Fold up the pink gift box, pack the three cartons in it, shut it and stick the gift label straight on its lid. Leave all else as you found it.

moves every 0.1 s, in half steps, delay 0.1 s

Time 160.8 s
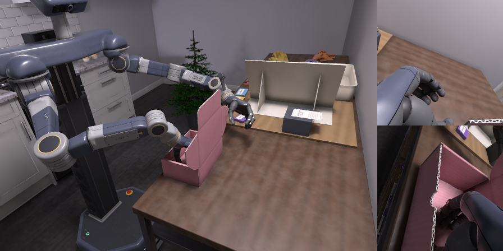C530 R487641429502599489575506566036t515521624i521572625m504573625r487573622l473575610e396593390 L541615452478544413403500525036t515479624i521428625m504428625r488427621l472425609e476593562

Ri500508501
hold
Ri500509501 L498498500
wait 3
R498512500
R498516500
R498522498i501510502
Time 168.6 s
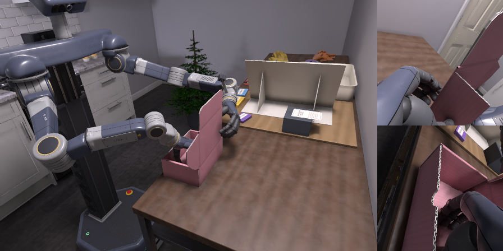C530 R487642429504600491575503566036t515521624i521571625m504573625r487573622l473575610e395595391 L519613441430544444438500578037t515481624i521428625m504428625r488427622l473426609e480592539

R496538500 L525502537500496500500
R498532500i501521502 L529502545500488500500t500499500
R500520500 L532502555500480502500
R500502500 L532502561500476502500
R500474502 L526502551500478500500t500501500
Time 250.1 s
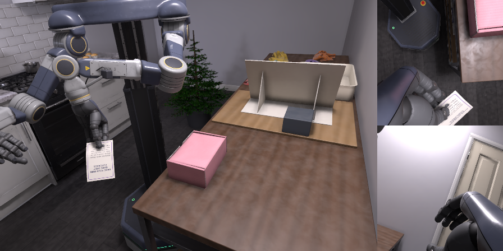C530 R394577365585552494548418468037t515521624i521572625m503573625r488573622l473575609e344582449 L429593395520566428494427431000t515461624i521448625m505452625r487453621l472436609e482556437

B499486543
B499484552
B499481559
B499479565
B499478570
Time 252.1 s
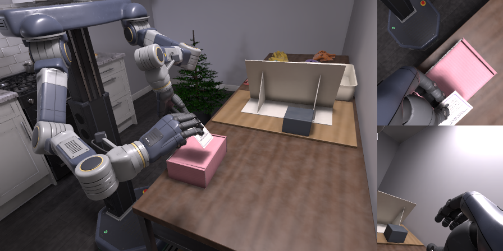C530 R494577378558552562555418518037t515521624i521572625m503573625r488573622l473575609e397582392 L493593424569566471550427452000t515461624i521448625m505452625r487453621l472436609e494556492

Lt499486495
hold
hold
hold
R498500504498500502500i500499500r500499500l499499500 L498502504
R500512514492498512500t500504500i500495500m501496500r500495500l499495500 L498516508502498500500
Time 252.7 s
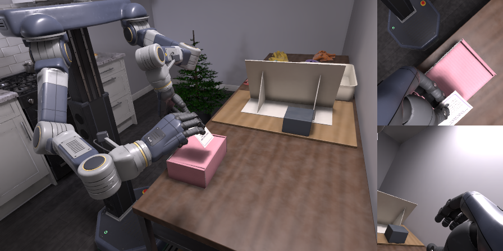C530 R494578378558553562555419518037t515521624i521572625m503573625r488573622l473575609e397582392 L493593424569566470549427452000t515461624i521448625m505452625r487453621l472436609e494556492

R501524524487494522500i500495500l500494500 L496530512502498498500
R501528528485494526500i500495500m500496500r500494500l500495500 L496536514502498498500
R501528528485494528500t500503500i500496500m500496500r500496500l500496500 L497536516504496498500
R501530528483494529500t500503500m500496500 L496530514
R501530528483492529500t500503500 L496526510502498500500
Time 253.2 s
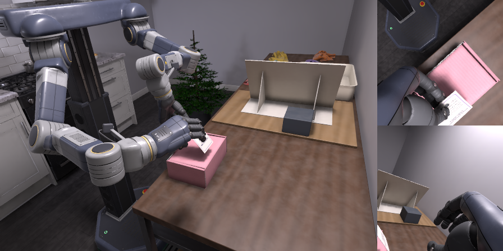C530 R494586384541571557570435530026t515525624i521565626m504567625r488566622l472568609e396579390 L492601427571566474549428451000t515461624i521448625m505452625r487453621l472436609e493561494

R501530528485492528500t500503500 L498514508
R503530530485494528500t500505499i500497499m500499500
R503530530483494529500t500502500i501500500e512476488
R501530530483492529500t500504499i500497499m500499500e516474487
R501530530483492527500t501510497i500495498m500497499e520476491
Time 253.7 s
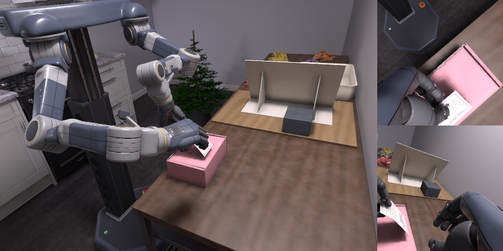C530 R493595390516587546582462543019t515530624i521563625m504564625r488565622l472567609e399574387 L492604428571566475550428451000t515461624i521448625m505452625r487453621l472436609e493562494

R503532530483494527500t500501500i499500500m499500500
R503532530485494528500t499496502i500504502m500501501
R503532530485494528500i500504502
R503532530483494529500i500502500
R503530528485494526500t500499500
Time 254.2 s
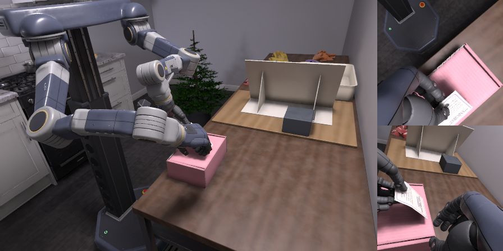C530 R493605397488594533585492552019t515530624i521564626m504564626r488565622l472567609e406569386 L492604428571566475550428451000t515461624i521448625m505452625r487453621l472436609e493562494

R501518518490496514500
R498504508496498504500
hold
R498498502
L500500502t500486495
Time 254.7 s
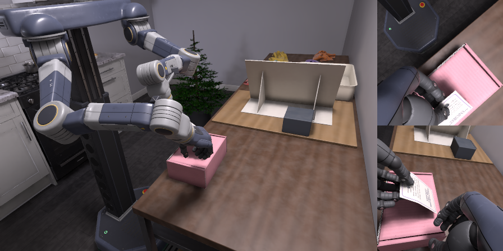C530 R493608400478594527584504554020t515529624i521564625m504564626r488565622l472567609e409567386 L492604428571566475550428451000t515461624i521448625m505452625r487453621l472436609e493562494

L500510502500502500500
L500520504
L496524506
L490522508500502500500
L486520510
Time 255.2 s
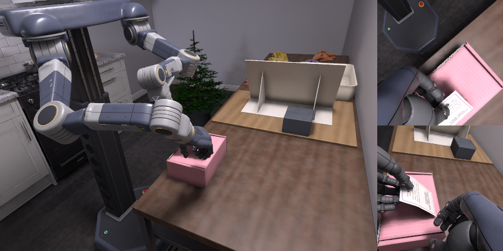C530 R493608400478594527584504554020t515529624i521564625m504564626r488565622l472567609e409567386 L491609428570566474549429450000t516461624i521448625m505452625r487453621l472436609e492564495

L484522511
L486524510
L486524508
L488526508
L490526508
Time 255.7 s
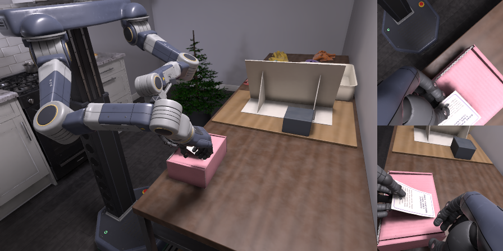C530 R493608400479594527584504554020t515529624i521564625m504564626r488565622l472567609e409567386 L488615430570566474549429450000t516461624i521448625m505452625r487453621l472436609e491568496

L494514506
L498502504
hold
hold
R507510536496492498500
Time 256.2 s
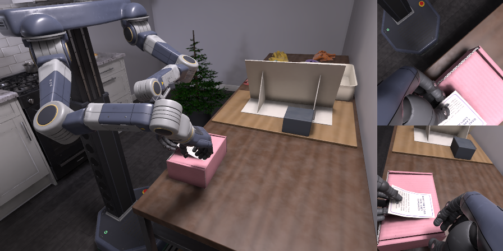C530 R493608400478594527584504554020t515529624i521564625m504564626r488565622l472567609e409567386 L487618430570566474549429450000t516461624i521448625m505452625r487453621l472436609e490569497

R518520567490484496500e522506511
R523524579488480496500e528504515
R520522575488482496500e531504517
R514526560492486496500
R509532538496490496500
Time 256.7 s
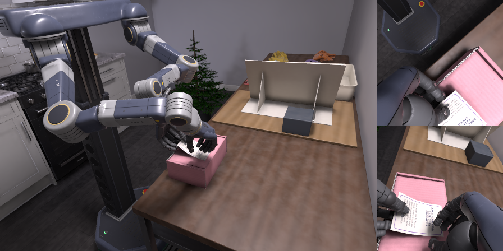C530 R498615417478596515574507566020t515529624i521564625m504564626r488565622l472567609e415569390 L487618431570566474549429450000t516461624i521448625m505452625r487453621l472436609e490569497

R503536518
R500534508
R498520502
R498506500498500500500
hold
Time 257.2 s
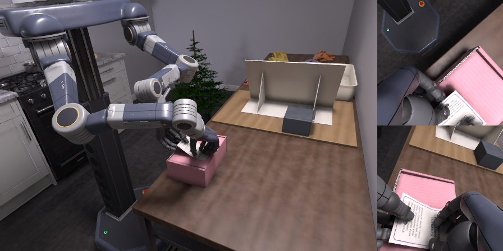C530 R499621419479597514573506568019t515529624i521564625m504563625r488564621l472567609e416572392 L487618430570566474549429450000t516461624i521448625m505452625r487453621l472436609e490569497

hold
R498508500m499502500
R498510500
R498512500r499502501
R496514498m500503501
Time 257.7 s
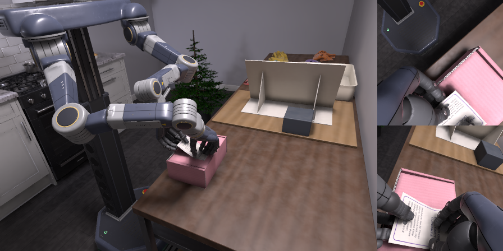C530 R499622419480597513573506568019t515529624i521564625m504563624r488563620l472567609e416572393 L487618430570566474549429450000t516461624i521448625m505452625r487453621l472436609e490569497

R496514498m500503502r499504502
R496514498
R496516498m500504502r498505503
Rr498506503
Rm500505503
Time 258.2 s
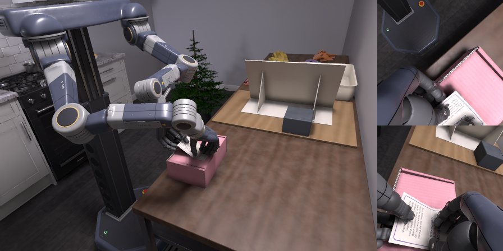C530 R499622420480597513573505568019t515529624i521564625m504562624r488562620l472567609e416573393 L487618431570566474549428450000t516461624i521448625m505452625r487453621l472436609e490569497

Rr498507503
Rm500506503r498508504
hold
Rr498509504
Rm500507503r498510504
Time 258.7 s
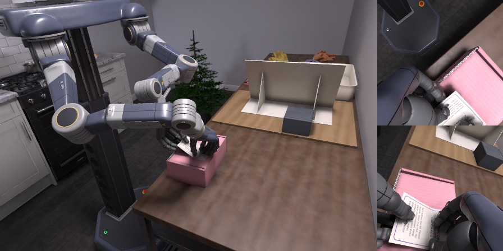C530 R499622420481597513573505568019t515529624i521564625m504563625r488563621l472567609e416573393 L487618431570566474549429450000t516461624i521448625m505452625r487453621l472436609e490569497

hold
Rr498510504
Rm500507503r498511504
L500500502
Rm500507503r497512504
Rm500507503
hold
Rr497512503 L502500502
Rm500507502
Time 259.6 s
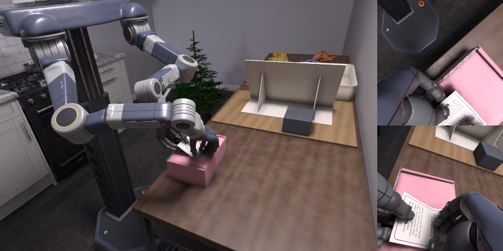C530 R499622419481597513573505568020t515529624i521564625m504564626r488563621l472567609e416573393 L487618431570566474549429450000t516461624i521448625m505452625r487453621l472436609e490570497

Rr498513503
Rm500507502
Lt501490497i499504499m500506497
Lt500497499i500501500m500502499
R498516500 Lt500501500i500499500m500499500r500499500l500499500
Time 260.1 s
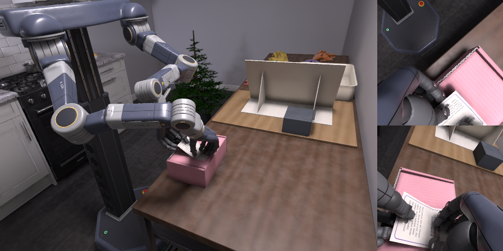C530 R499622419481597513573505568020t515529624i521564625m504565625r487565621l472567609e416573393 L487618431570566474549429450000t516462624i521448625m505452625r487453621l472435609e490570497

Rr498512504 Lt500502500i500498500m500498500r500497500l500497500
R498516502 Lt500503500i500496500m500496500r500496500l500496500
Rm499505502 Lt500504500i500495500m500494500r500494500l500495500
Lt499508500i500491500m500486500r500487501l500492500
Lt499506500i500492500m500486500r500490500l501496500
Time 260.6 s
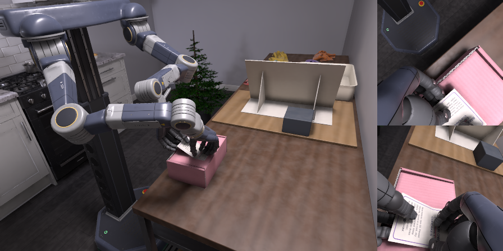C530 R499622419481597513573505568021t515529624i521564625m504566626r487565621l472567609e416573392 L487618430570566474549428450009t516467624i521441625m505445625r487445621l472429609e490570497

Rm499504502 Li500494500m499485499r500491500l501500500
Rr498513503 Li500496500m499495500r500495500l501504500
Rm500503502 L498498504i500497500m499500500l500506500
Rm500503502 L498496502i500497500m500502501
L498494500
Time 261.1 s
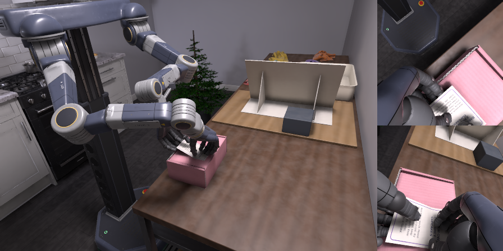C530 R499622419481597513573505568020t515529624i521564625m504566626r487565621l472567609e416573392 L487618430570566474549428450021t515471624i521435625m504434625r487436621l472432609e490569497

L498494500
Rm500503502 L500494500
L504494498i500501500
Rm500502501 L504496498i500502500
L504496498
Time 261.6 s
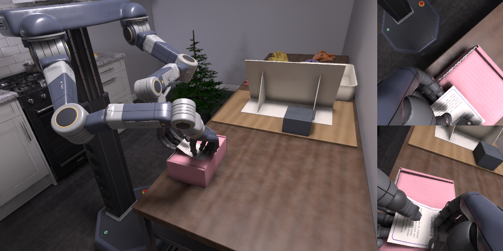C530 R499622419481597513573505568020t515529624i521564625m504565626r487565622l472567609e416573393 L487617430570566474549429450021t515471624i521435625m504435625r487436621l472433609e490569496

L504496500
Rm499501501
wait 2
Rm500501501
hold
Rr499513504 L502502500
Rm500500501
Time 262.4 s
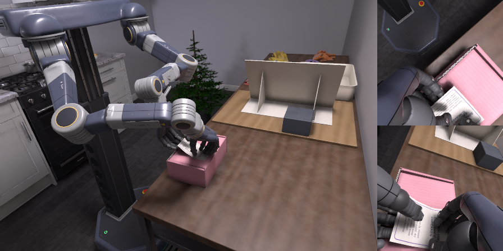C530 R499622419481597513573505568020t515529624i521564625m504565626r487565621l472567609e416573393 L488616429570566474549429450020t515471624i521436625m504435625r487436621l472433609e490568496

L502502500
hold
hold
L498498502
L490498506
Rm499500500 L482498511
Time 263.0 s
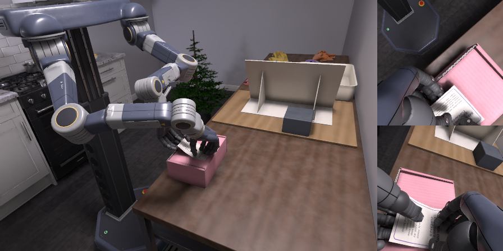C530 R499622419481597513573505568020t515529624i521564625m504565626r488565622l472567609e416573393 L487616429570566474549429450020t515471624i521436625m504435625r487436621l472433609e490568496

L478498515
Rm500499500 L478498515500498500500
Rr498513503 L481492525502492504500
L485484536504486508500
L498476548504478514500e523490521
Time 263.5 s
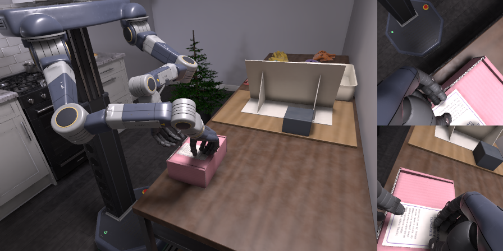C530 R499622419481597513573505568020t515529624i521564625m504564626r488565622l472567609e416573393 L481614436570569479554431452020t515471624i521436625m504435625r487436621l472433609e490571497

Rr498513503 L512474556505472518500e539474533
L526472559505470520500e545468543
L532474559505470520500e546468551
Rm500501500 L536474559503470520500e546466557
L536474559503470520500e542464559
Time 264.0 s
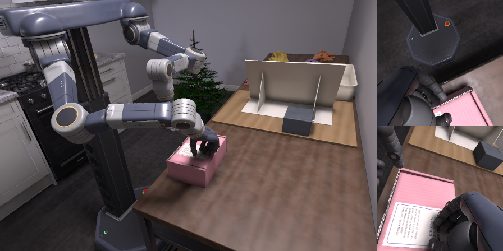C530 R499622419481597513573505568019t515529624i521564625m504564625r488565621l472567609e416573393 L487608452559581499576444468020t515471624i521436625m504435625r487436621l472433609e502562510

L536472559505470522500e538462561
L534476555505472520500e532462559
L521486533502482512500e517478535
Le504492510
Rm500502501r497514504 L500500500
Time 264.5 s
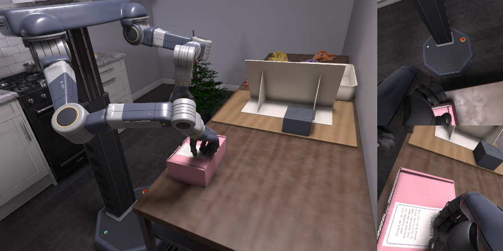C530 R499622419481597513573506568020t515529624i521564625m504564625r488565621l472567609e416572393 L493603463547588511588455483020t515471624i521436625m504435625r487436621l472433609e509555522

hold
hold
hold
R490514504
R476512511r498514504
R467510517
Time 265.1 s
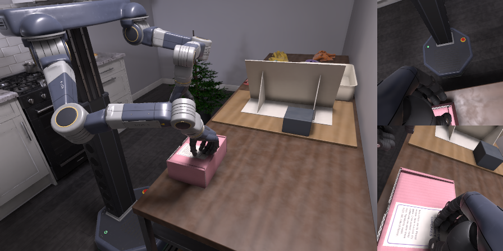C530 R499622419481597512574506568020t515529624i521564625m504565626r486566622l472567609e414573392 L493603463547588511588455482020t515471624i521436625m504435625r487436621l472433609e509555522

R461512521m500499500r500510504
R459512523
R457512523r501504502
R459512521
R461512519r501500501
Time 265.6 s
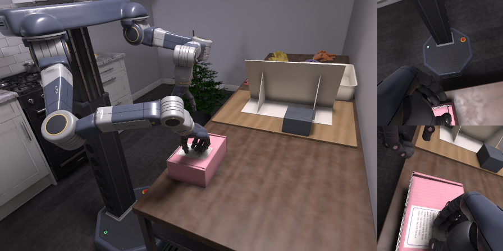C530 R490621424482598513574505567020t515529624i521564625m504564626r486575625l472567609e405578391 L493603463547588511588455482020t515471624i521436625m504435625r487436621l472433609e509555522

R461510519r501498501
R461510519r501496500
R461510519r501496500
R461508519r501495500
R466508515r501495499
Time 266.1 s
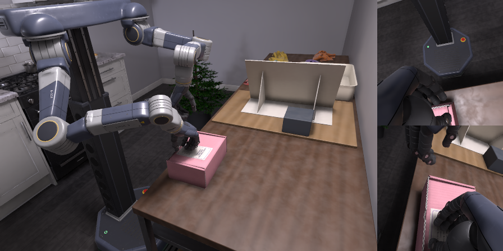C530 R481621428481597513573506568020t515529624i521564625m504564626r487570624l472567609e398582392 L493603463547588511588455482020t515471624i521436625m504435625r487436621l472433609e509555522

R474508511r501496499
R482508509r500497498
Rr500497498
hold
Rm500500499
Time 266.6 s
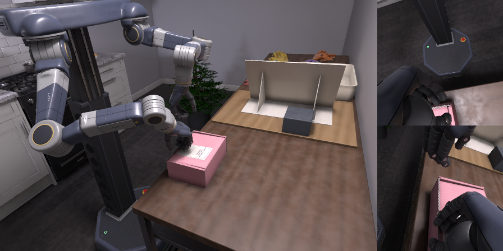C530 R477622430480597513573506568020t515529624i521564625m504564626r488564621l472567609e395583393 L493603463547588511588455482020t515471624i521436625m504435625r487436621l472433609e509555522

hold
hold
R498484502t500491500i500509500m500509500r499510500l500509500 L506488514502486506500t500509500i500491500m500491500r500490500l500491500e509484516
R496464498t500485500i500515500m500517500r499519500l500512500 L515476528504472512500t500515500i500485500m500485500r500485500l501488500e515470532
R483448479r500516500l501511500 L519472533504468514500r500488500l501489500e513472536
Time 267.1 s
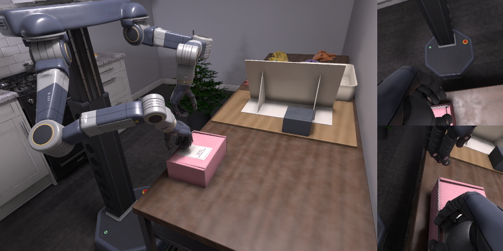C530 R477619430479597513573507568036t515522624i521573625m504573625r487573621l472575609e396582391 L494600466542589517591459491036t515479624i521427625m504427625r487427621l472425609e510552525

R465442459m500507500r500507500l500506500 L519474533504468514500r500493500l500493500e511472536
R454436445m500501500l500504500 L517474531504468514500e511466540
R448436440m500499500 L515474530502470514500e509468538
R448436438m500499500 L511482520502480508500e505480524
R452442441 L504494510502490504500
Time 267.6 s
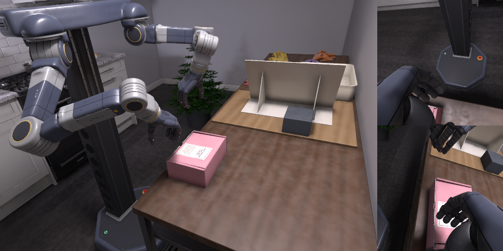C530 R465602415479597513573507568050t515514624i521579625m504580625r487580621l473582609e386576386 L499594474524593529594470515050t515486624i521421625m504420625r487420621l472418609e513544535

R471464465
R490488490 L498500502500500500500
hold
hold
hold
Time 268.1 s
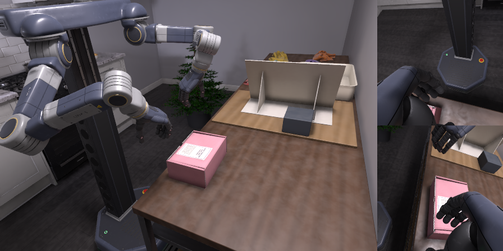C530 R462597410479597513573507568050t515514624i521579625m504580625r487580621l473582609e384574384 L499594474523593530594471516050t515486624i521421625m504420625r487420621l472418609e513545535

hold
hold
R498500500 L496498502
hold
hold
hold
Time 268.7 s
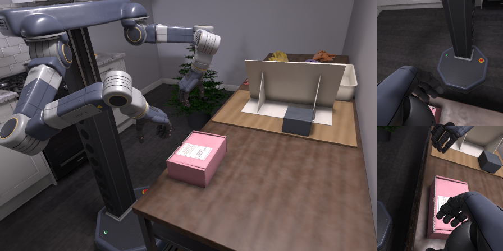C530 R462597410479597513573507568050t515514624i521579625m504580625r487580621l473582609e384574384 L498594474524593530594471516050t515486624i521421625m504420625r487420621l472418609e513545535

hold
hold
hold
hold
hold
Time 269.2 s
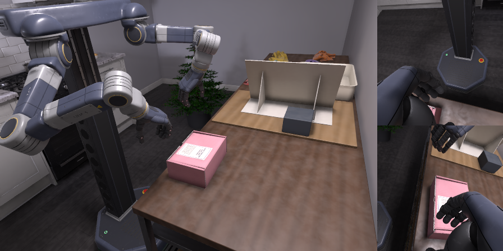C530 R462597410479597513573507568050t515514624i521579625m504580625r487580621l473582609e384574384 L498594474523593530594471516050t515486624i521421625m504420625r487420621l472418609e513545535

hold
hold
hold
hold
hold
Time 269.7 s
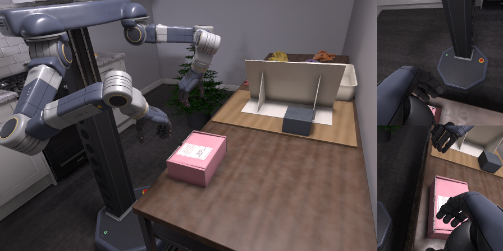C530 R462597410479597513573507568050t515514624i521579625m504580625r487580621l473582609e384574384 L498594474523593530594471516050t515486624i521421625m504420625r487420621l472418609e513545535

done
